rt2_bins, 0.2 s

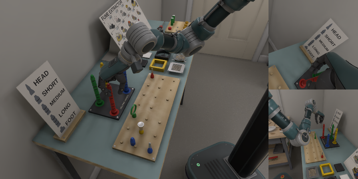R 556 -203 1005, 0 -1 -100, 94 -34 1, 23, tips 15 28 125, 22 65 126, 7 66 126, -10 41 60, -22 41 54. Base. Camera 639 293 1487, -22 -69 -69, -93 36 -7

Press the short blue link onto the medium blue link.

0 124 158 108 128 128 128 195 128 128 128 128 128 128 128 128 128 128 126 129 128 127 129 128 128 128
